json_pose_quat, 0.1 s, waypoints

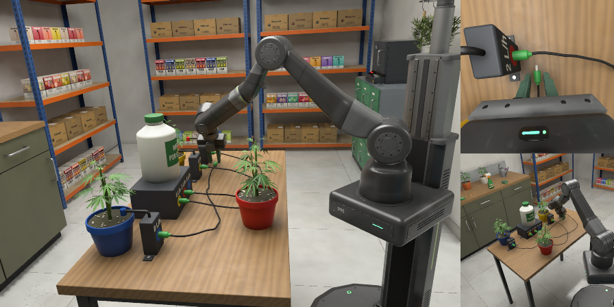R 297 -624 30, -24 -25 -94, -72 69 0, 25. Base. Camera 985 547 513, -52 -79 -32, -82 56 -5
{"arm": {"position": [0.297, -0.624, 0.030], "rotation": [0.160, 0.386, -0.906, 0.069], "gripper": 0.025}, "base": [0.000, 0.000, 0.000]}

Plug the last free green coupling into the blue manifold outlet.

{"arm": {"position": [0.297, -0.624, 0.014], "rotation": [0.160, 0.384, -0.907, 0.068]}}
